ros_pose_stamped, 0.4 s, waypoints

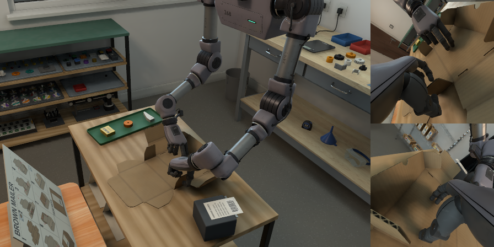R 335 -40 798, 16 1 -99, 5 100 2, 72, tips 15 2 124, 24 89 125, 5 89 125, -11 41 65, -27 37 58. L 438 105 817, 21 -7 -98, 0 100 -7, 18, tips 15 -23 109, 23 -68 110, 5 -43 74, -11 -40 66, -27 -38 59. Base. Camera 1105 878 1742, -56 -63 -54, -77 64 4
right_pose: {position: {x: 0.3347, y: -0.0403, z: 0.7976}, orientation: {x: 0.028, y: 0.996, z: 0.009, w: 0.080}}
right_gripper: {position: 0.0718}
right_thumb: {thumb_x: 0.0146, thumb_y: 0.0021, thumb_z: 0.1240}
right_index: {index_x: 0.0243, index_y: 0.0889, index_z: 0.1251}
right_middle: {middle_x: 0.0050, middle_y: 0.0890, middle_z: 0.1250}
right_ring: {ring_x: -0.0114, ring_y: 0.0406, ring_z: 0.0650}
right_little: {little_x: -0.0270, little_y: 0.0375, little_z: 0.0581}
left_pose: {position: {x: 0.4378, y: 0.1053, z: 0.8174}, orientation: {x: -0.002, y: 0.994, z: -0.034, w: 0.103}}
left_gripper: {position: 0.0176}
left_thumb: {thumb_x: 0.0155, thumb_y: -0.0227, thumb_z: 0.1088}
left_index: {index_x: 0.0228, index_y: -0.0675, index_z: 0.1097}
left_middle: {middle_x: 0.0050, middle_y: -0.0431, middle_z: 0.0741}
left_ring: {ring_x: -0.0113, ring_y: -0.0397, ring_z: 0.0662}
left_little: {little_x: -0.0270, little_y: -0.0376, little_z: 0.0594}
base: {forward: 0.0000, left: 0.0000, turn_left: 0.000}

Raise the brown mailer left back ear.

right_pose: {position: {x: 0.3278, y: -0.0420, z: 0.7817}, orientation: {x: 0.021, y: 0.997, z: 0.013, w: 0.078}}
right_gripper: {position: 0.0683}
right_thumb: {thumb_x: 0.0154, thumb_y: 0.0056, thumb_z: 0.1247}
right_index: {index_x: 0.0244, index_y: 0.0891, index_z: 0.1258}
right_middle: {middle_x: 0.0050, middle_y: 0.0882, middle_z: 0.1249}
right_little: {little_x: -0.0272, little_y: 0.0374, little_z: 0.0581}
left_pose: {position: {x: 0.4370, y: 0.1055, z: 0.8179}, orientation: {x: -0.001, y: 0.994, z: -0.034, w: 0.103}}
left_gripper: {position: 0.0099}
left_thumb: {thumb_x: 0.0156, thumb_y: -0.0271, thumb_z: 0.1088}
left_index: {index_x: 0.0225, index_y: -0.0593, index_z: 0.1097}
left_middle: {middle_x: 0.0050, middle_y: -0.0433, middle_z: 0.0734}
left_ring: {ring_x: -0.0114, ring_y: -0.0396, ring_z: 0.0662}
left_little: {little_x: -0.0275, little_y: -0.0373, little_z: 0.0585}
base: {forward: 0.0004, left: -0.0001, turn_left: 0.000}
